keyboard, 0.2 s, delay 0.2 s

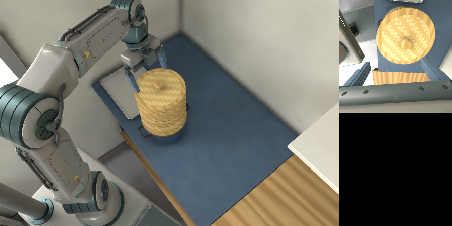R -95 659 523, 15 98 -14, 69 0 72, 110. Camera 1042, -5 86 51, 100 5 0

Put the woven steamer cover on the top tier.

esc
